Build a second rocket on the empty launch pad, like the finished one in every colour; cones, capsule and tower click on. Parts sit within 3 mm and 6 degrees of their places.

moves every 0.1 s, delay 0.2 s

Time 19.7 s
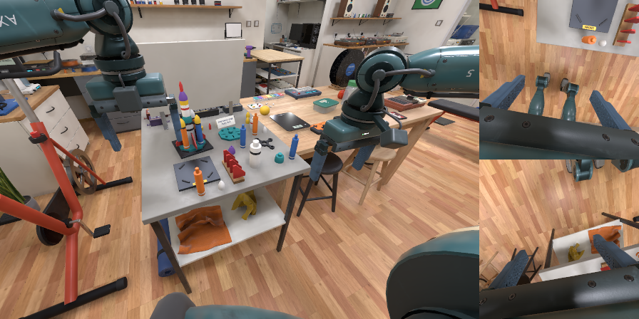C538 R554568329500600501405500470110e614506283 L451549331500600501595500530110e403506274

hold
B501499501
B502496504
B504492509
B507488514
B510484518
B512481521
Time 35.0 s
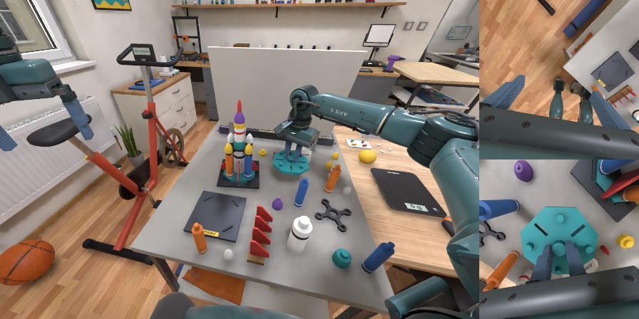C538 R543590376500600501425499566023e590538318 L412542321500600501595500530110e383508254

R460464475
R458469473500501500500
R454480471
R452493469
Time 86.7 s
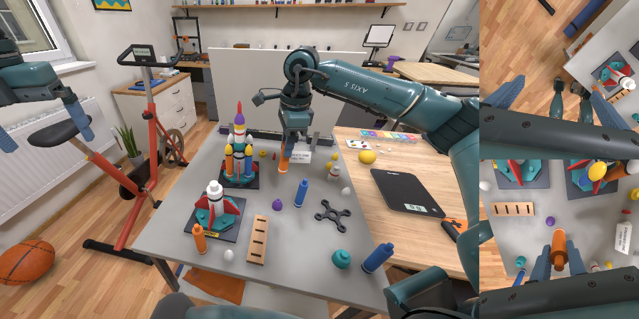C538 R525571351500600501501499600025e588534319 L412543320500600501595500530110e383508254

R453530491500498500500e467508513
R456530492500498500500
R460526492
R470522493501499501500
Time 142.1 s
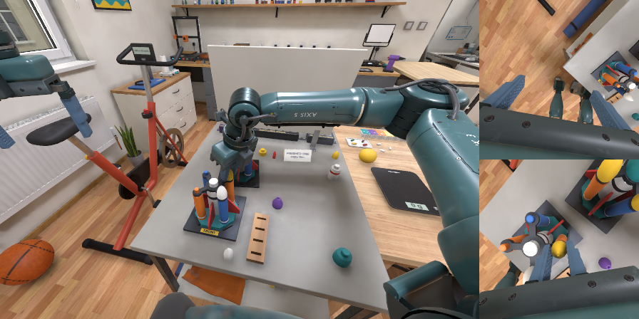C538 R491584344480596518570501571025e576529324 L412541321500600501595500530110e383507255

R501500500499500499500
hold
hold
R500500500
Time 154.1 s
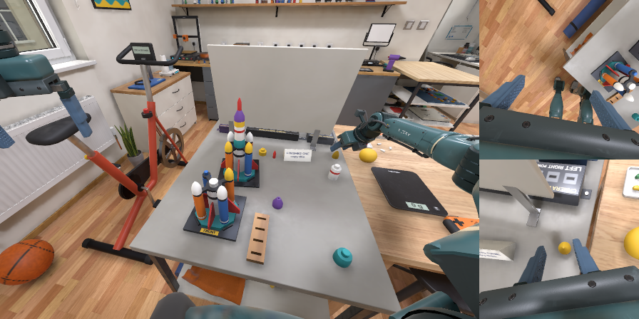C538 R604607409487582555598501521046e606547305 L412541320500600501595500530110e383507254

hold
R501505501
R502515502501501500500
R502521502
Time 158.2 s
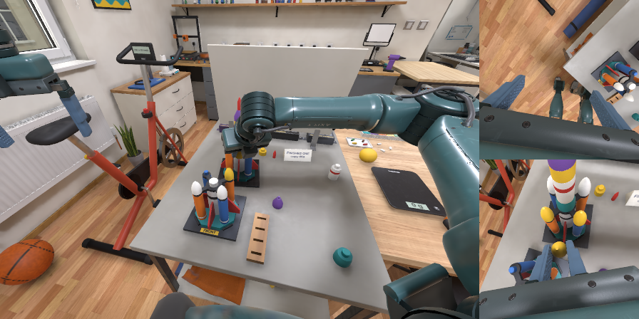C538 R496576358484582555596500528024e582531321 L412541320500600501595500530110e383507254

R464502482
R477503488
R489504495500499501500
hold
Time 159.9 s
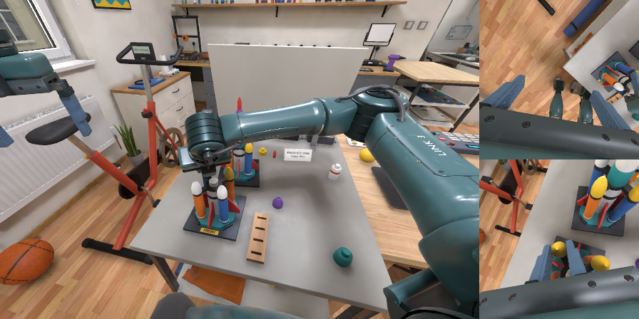C538 R475582348483582555596501529024e558533327 L412540320500600501595500530110e383507254

R500505500
R500506500
R500509500499501500500
R500511500
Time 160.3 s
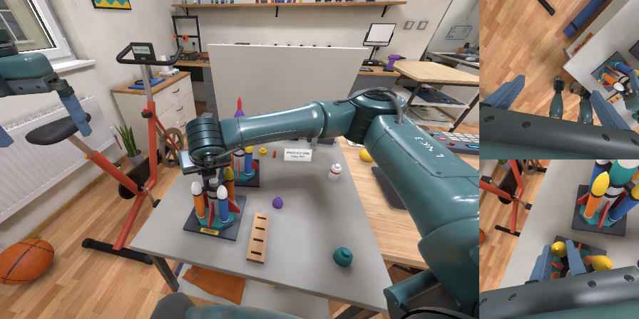C538 R475583348482581555596501529024e558533327 L412540321500600501595500530110e383507254

R500501501500500500500
R500500500499500499500
R500500501499500500500
hold
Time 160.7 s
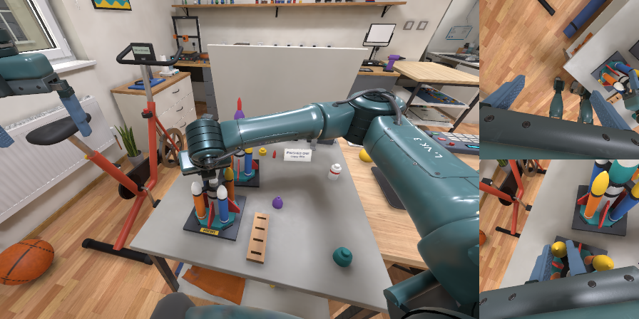C538 R475583348482581556596501529024e558534327 L412540321500600501595500530110e383507254

hold
hold
R500500500500500500514
hold
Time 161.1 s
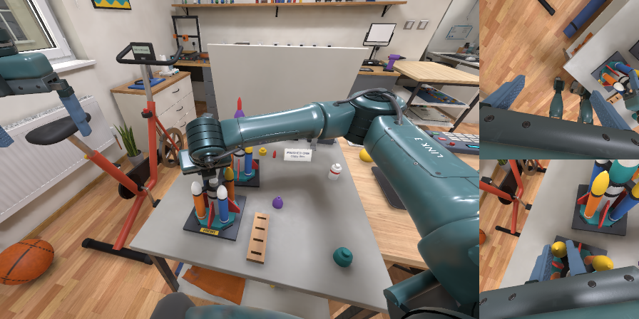C538 R475583348482581555596501529024e558534327 L412540320500600501595500530110e383507254

R500500500499500499500
hold
R500500499500500500500
R500493499
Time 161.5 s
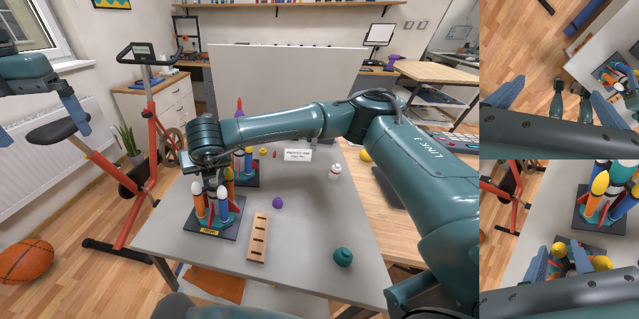C538 R475583348483582555596501529038e558534327 L412540320500600501595500530110e383507254

R501481499
R504469492
R508462481
R519466474499494499500
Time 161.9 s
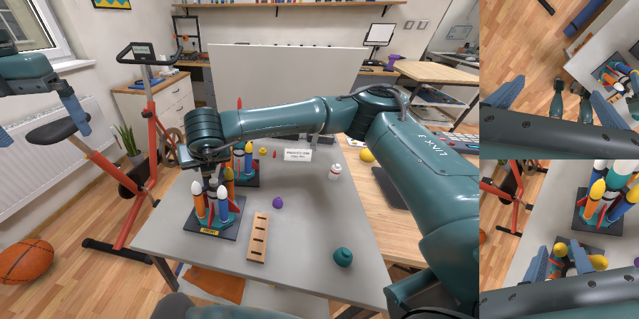C538 R475577347483582555596501528038e558532327 L412540320500600501595500530110e383507254

R534477470496484498500
R545488471495478498500
R550496474495477498500e568505477
R551504475494477497500e569508469
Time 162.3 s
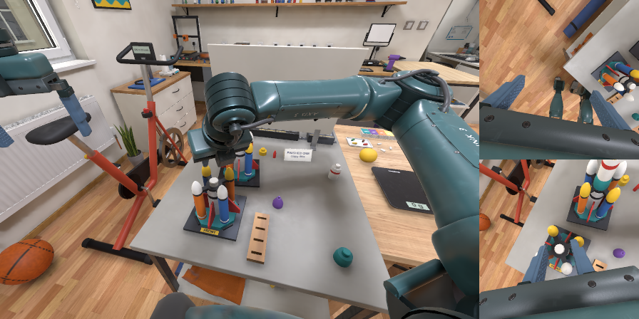C538 R486565335476584549590501543038e569526325 L412540320500600501595500530110e383507254

R551508476494477496522
R551513477495477496500
R551519477496476496500
R550524478496476495500
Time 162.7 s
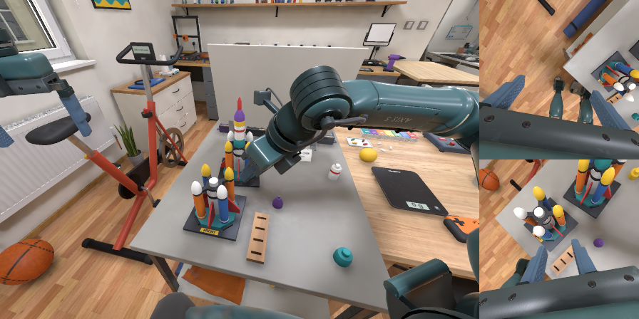C538 R511567324464588531567501574051e605531307 L412540320500600501595500530110e383507254

R548527479496477495500
R546530479497477495500
R544532480498477495500
R543534481498477495500
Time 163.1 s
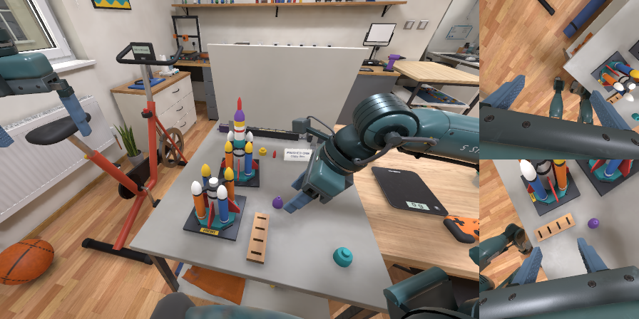C538 R530577315463592515541501591060e620536288 L412540320500600501595500530110e383507254

R542536482499476495500
R541536483500477495500
R539534484500479495500e505498468
R532527487500482496500e503499476
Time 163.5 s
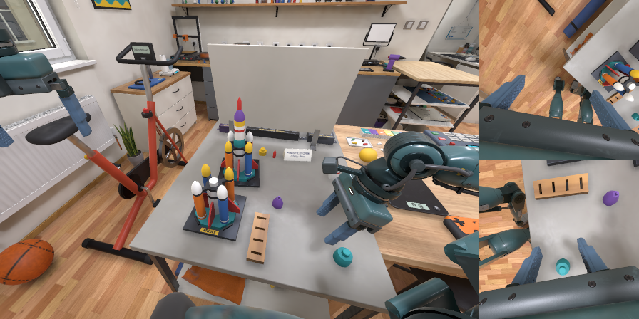C538 R549593307467594501507501600060e628538265 L412540320500600501595500530110e383507254

R524520490500487497500
R515512494500492497500
hold
hold
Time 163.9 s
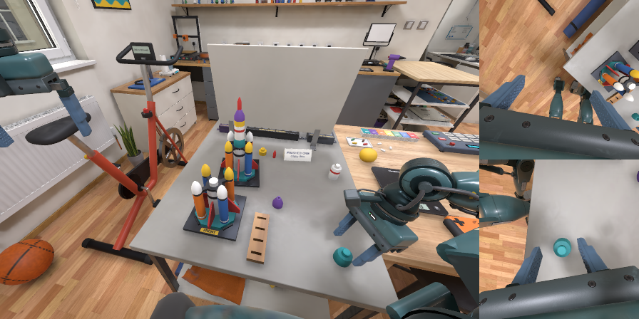C538 R562604302473596494483501599060e629536254 L412540321500600501595500530110e383507254

R500500500
R500500500
R500502501
R502508503501500500500
R503515504502500499500
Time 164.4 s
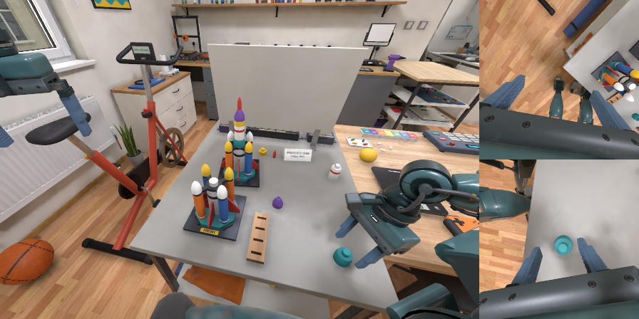C538 R563604301474596494482501598060e629536253 L412540320500600501595500530110e383507254

R502521503
R501523501
R500520500
R500515500
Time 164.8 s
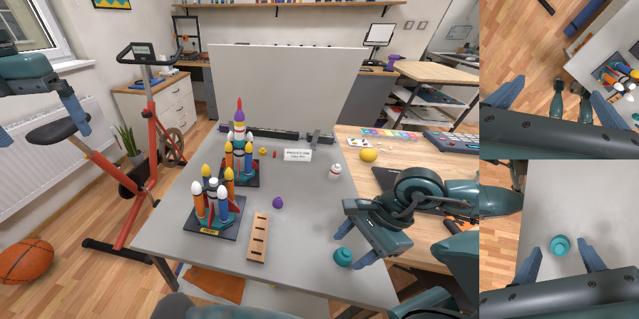C538 R564610303475597496482500598060e629536255 L412540320500600501595500530110e383507254

R500508500
hold
hold
R500500500500500500460
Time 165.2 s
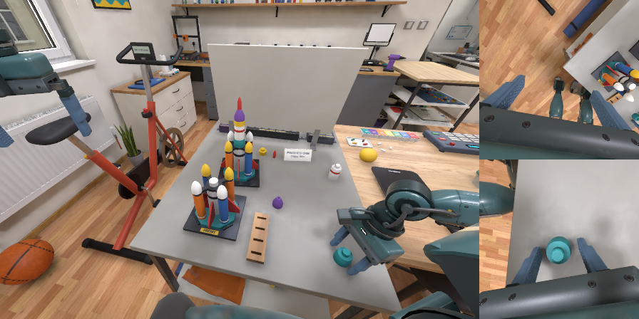C538 R564617303475597496482500598060e629536258 L412540320500600501595500530110e383507254

R500500500500500500460
R500500500500500500460
R500500500500500500460
R500500500500500500460
R500500500500500500490
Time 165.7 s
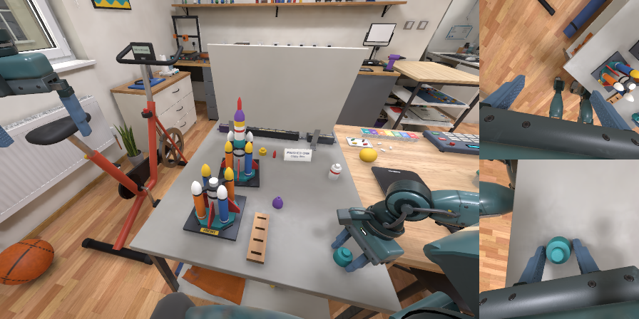C538 R564617303475597496482500598042e629536258 L412540320500600501595500530110e383507254

R500500500500500500490
R500500500500500500490
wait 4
R498488501500501500500
R494475503500502500500
R482468507500503500500
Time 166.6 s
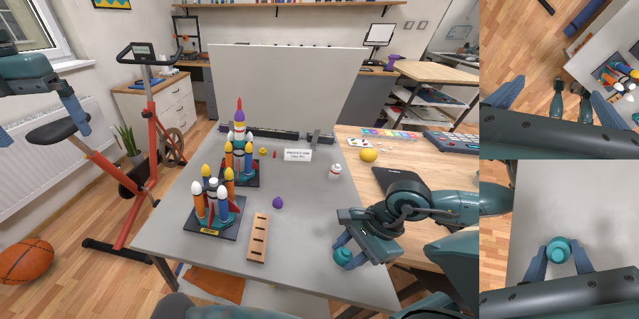C538 R563615303475597496482500598039e629536258 L412540320500600501595500530110e383507254

R469466513500505500500
R462464516500506499500
R460463517500506499500
R460463517500507500500
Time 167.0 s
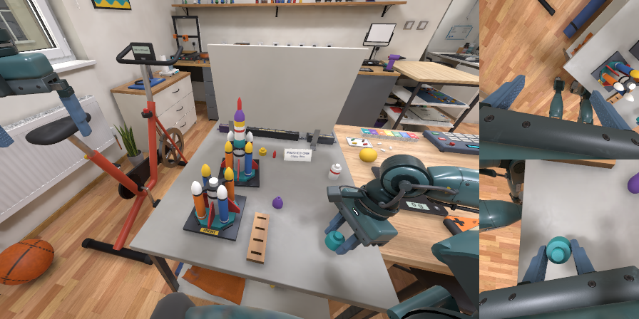C538 R552600308475597498489499599039e627538268 L412540320500600501595500530110e383507254

R459465518500507501500
R457467519500507500500e472493553 Le500500501
R455469519500507500500e467489552
R454472520501506500500e460488549
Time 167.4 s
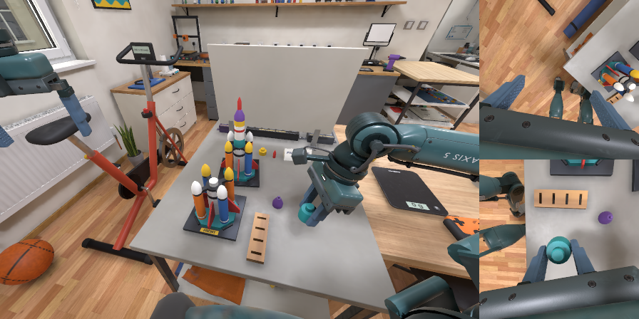C538 R535586315475597500498500600039e621539286 L412540320500600501595500530110e383507254

R452477521501506500500e456487545
R450482522501507500500e453486540
R448487522501507501500
R447491522500507501500
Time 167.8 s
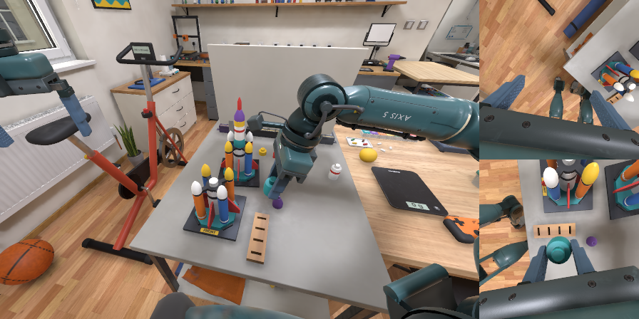C538 R512573325475597503510499600039e598532312 L412540320500600501595500530110e383507254

R448495523500507501500
R452503522501506500500
R458511518501505500500
R474518512501504501500
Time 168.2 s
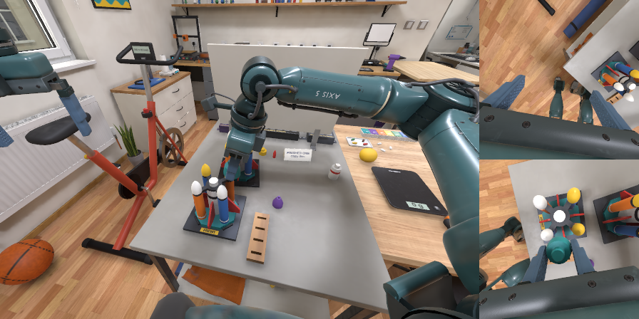C538 R489571334476597505520500598039e576529323 L412540320500600501595500530110e383507254

R490521506
R499515502
hold
hold
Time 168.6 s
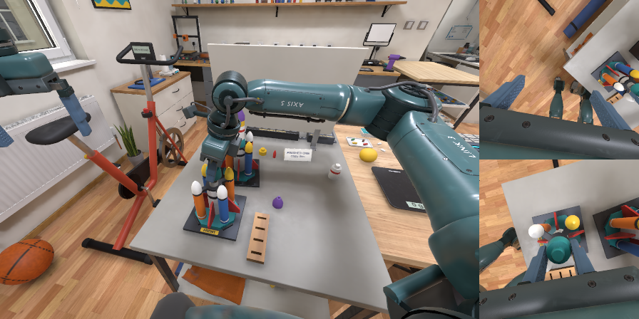C538 R481578337475597507523499597039e569532325 L412540320500600501595500530110e383507254

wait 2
R499502500
R498503499500500501500
R499504498
R499504499500500501500
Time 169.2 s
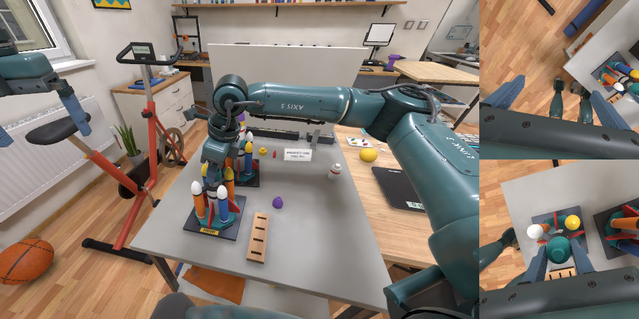C538 R481579338475597507523499597039e569532325 L412540320500600501595500530110e383507254

R499504499
R500504500
R500505500
R500506500
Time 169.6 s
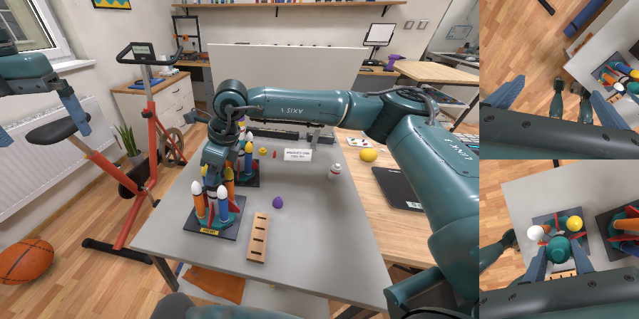C538 R481580337474596507523500597039e569533325 L412540320500600501595500530110e383507254

R500506500
R500505500
R500505500
R500504500
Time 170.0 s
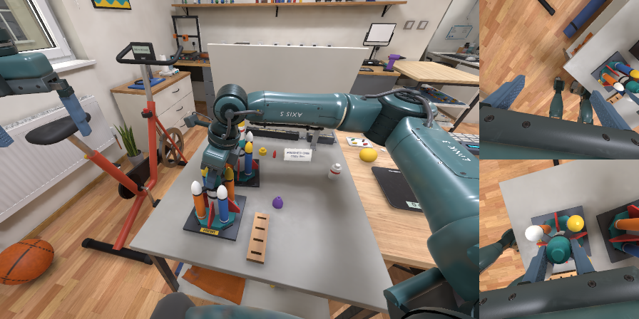C538 R481583337474596507523500597039e570534325 L412540320500600501595500530110e383507254

R500503500
hold
hold
R500500500
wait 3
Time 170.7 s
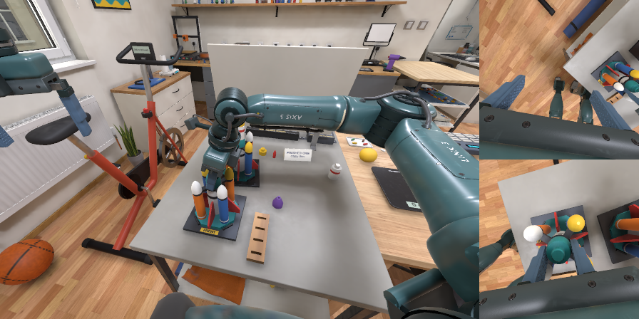C538 R481584337474596507523500597039e570535326 L412540320500600501595500530110e383507254

R500500500500500500514
hold
hold
hold
R500496500
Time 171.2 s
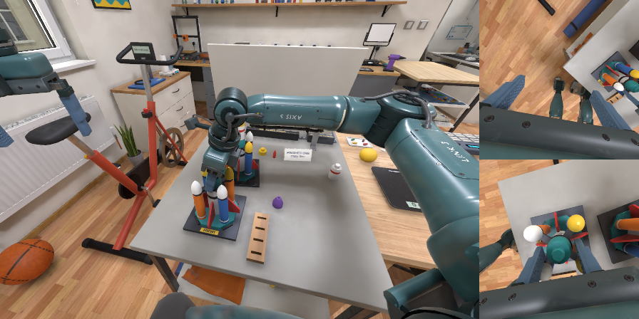C538 R481584337474596507523500597053e570535326 L412540320500600501595500530110e383507254

R500485500
R505473502
R516464506499499499500
R530468512499498498500
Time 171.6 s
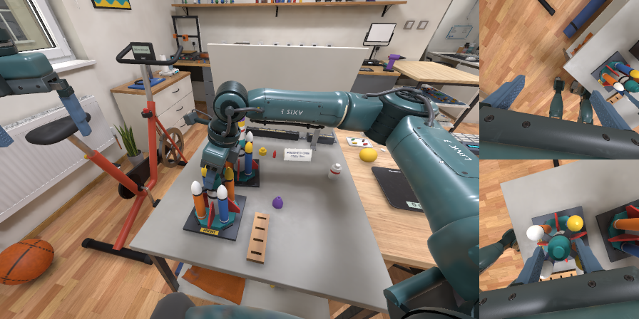C538 R481579337474596507523500597053e570533325 L412540320500600501595500530110e383507254

R544488517499498497500
R552507520499498496500
R555515520499498496500
R555518520499498496500
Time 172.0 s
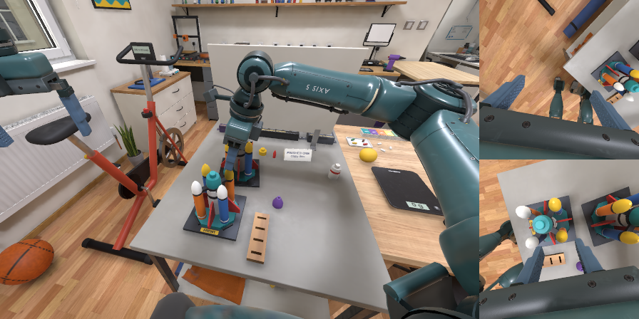C538 R497570343477597505521500598053e578530323 L412540320500600501595500530110e383507254

R554518521499498496500e532505482
R554518521499498496500
R554518521500498496500
R555519520500498496500
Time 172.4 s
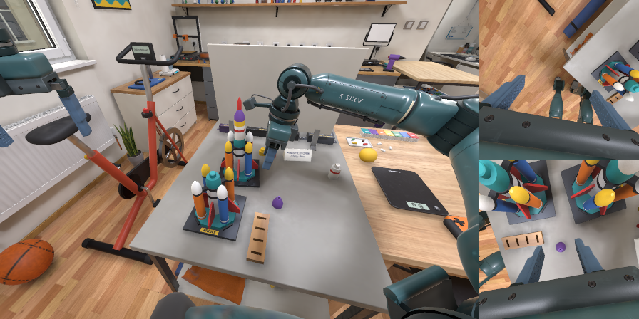C538 R521578352482598503518500598053e594534315 L412540320500600501595500530110e383507254

R554518520499498496500
R554517521499498495500
R554517521500497496500
R554518521500497496500
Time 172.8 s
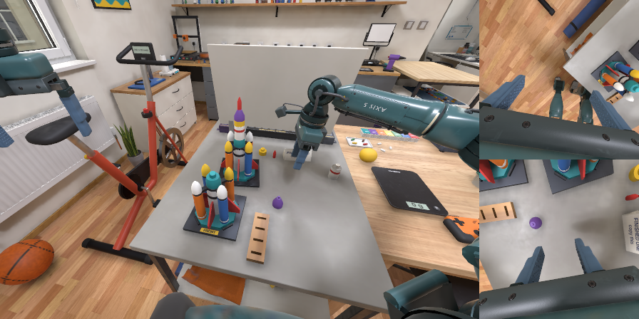C538 R548587362489599501514501599053e605537307 L412540320500600501595500530110e383507254

R554518521500498496500
R553517521500498496500
R551516520500498496500
R545515517500498496500e499501501
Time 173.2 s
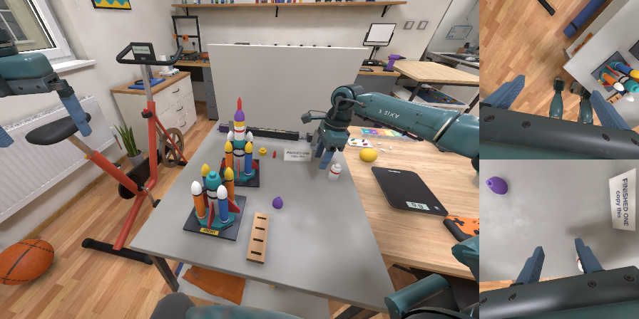C538 R573595371495600500510500599053e608540304 L412540320500600501595500530110e383507254

R534511513e498498503
R522506509501499498500e498500502
R509503505
hold
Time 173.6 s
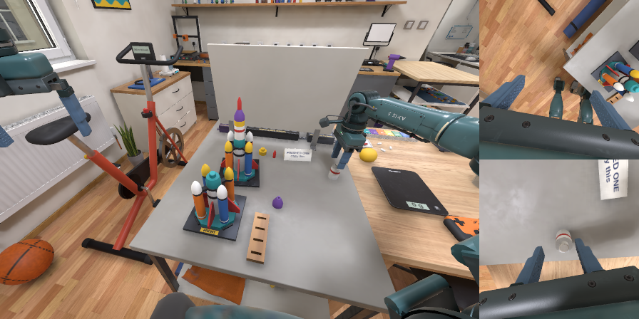C538 R588599377498600500508500600053e607540304 L412540320500600501595500530110e383507254

hold
hold
hold
R501507500
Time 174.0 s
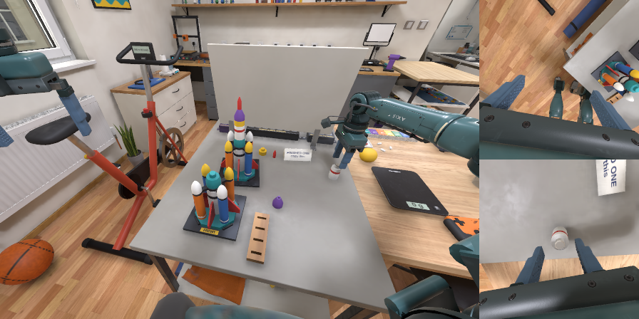C538 R589600377499600500508500600053e607540305 L412540320500600501595500530110e383507254

R502516501500501499500
R501522501
R500524500
R500521500
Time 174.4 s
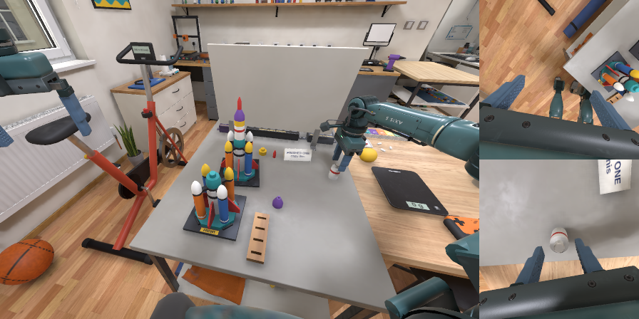C538 R589606378500600500509500600053e606542305 L412540320500600501595500530110e383507254

R500516500
R500509500
hold
hold
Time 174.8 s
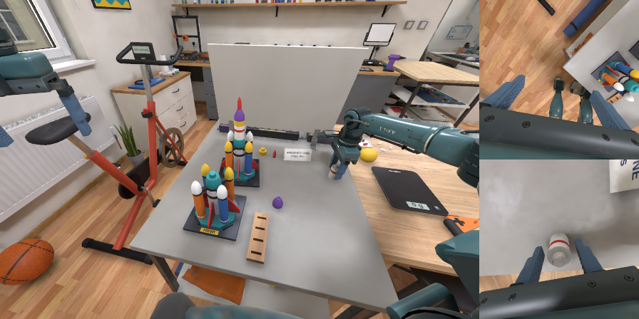C538 R589613378500600500509500600053e606544306 L412540320500600501595500530110e383507254

R500500500500500500460
R500500500500500500460
R500500500500500500460
R500500500500500500462
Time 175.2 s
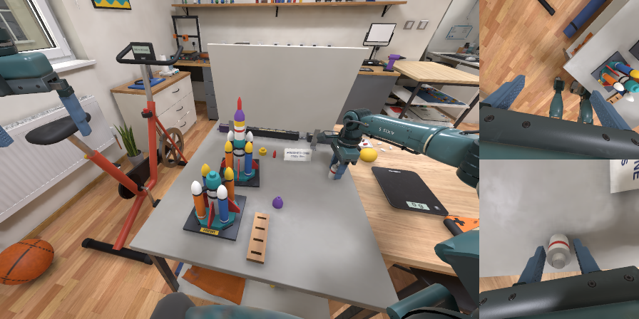C538 R589613378500600500509500600043e606544306 L412540320500600501595500530110e383507254

hold
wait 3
R498487499
R494473497
R482464493500499500500
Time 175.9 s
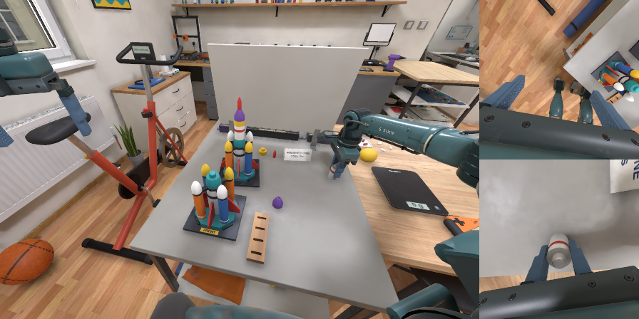C538 R589613378500600500509500600033e606544305 L412540320500600501595500530110e383507254

R469462488
R459463484500498500500
R454466482
R452468481499499500500
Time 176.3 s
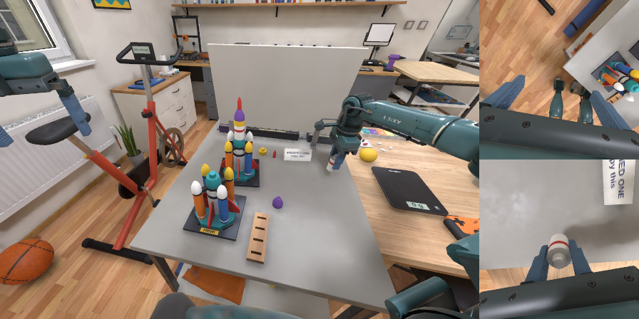C538 R581599375500600501508499600033e607540304 L412540320500600501595500530110e383507254

R451468482499498500500e489488510
R451469481e487486511
R450471481500498500500
R449474481
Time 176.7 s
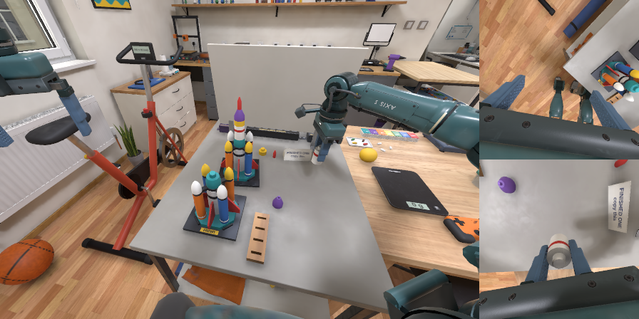C538 R561584367500600501505499600033e605536307 L412540320500600501595500530110e383507254

R447477480
R446482479499498500500
R445485479
R444489479500498501500
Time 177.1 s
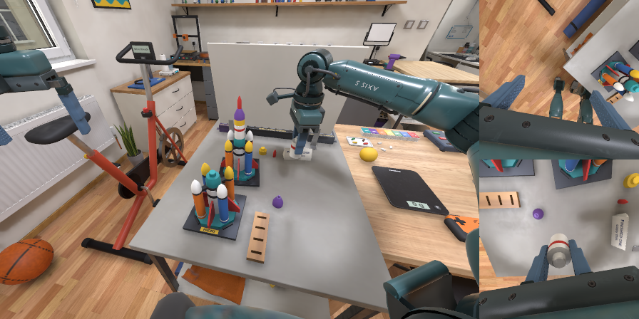C538 R538572358500600501503499600033e596530313 L412539320500600501595500530110e384507254

R444493479
R444496479500498500500e460491515
R444498479500498500500e456490513
R445499479
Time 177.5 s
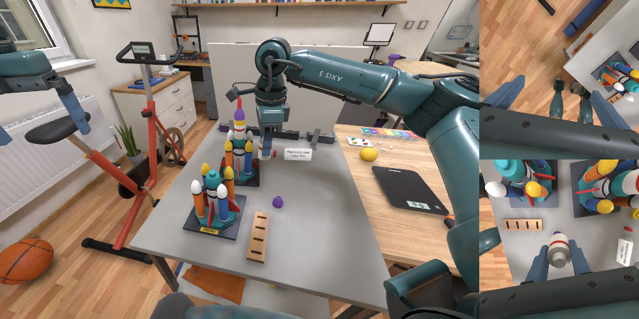C538 R513567349500600500500500600033e581527321 L412539320500600501595500530110e384507254

R450500481500499501500
R461501486
R474503490500499501500
R488503495
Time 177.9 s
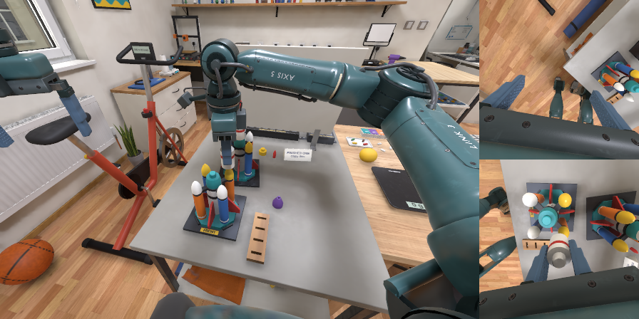C538 R487567339500600500498500600033e558524326 L412540320500600501595500530110e383507254

hold
hold
R500500500
hold
